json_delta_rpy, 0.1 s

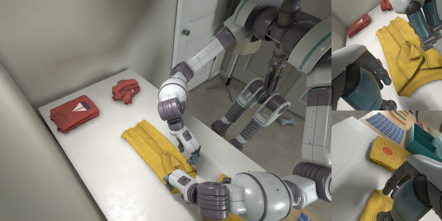R 599 200 98, 0 0 -100, -30 96 0, 38, tips 21 29 153, 30 87 154, 6 88 154. L 705 333 97, 1 -1 -100, -34 94 -1, 34, tips 21 -31 153, 30 -85 155, 6 -85 155. Base. Camera 893 533 841, -31 -61 -73, -92 40 5

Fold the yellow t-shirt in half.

{"right": {"position": {"x": -0.8, "y": 1.0, "z": -0.7}}, "left": {"position": {"x": -0.2, "y": 0.6, "z": 0.2}}}
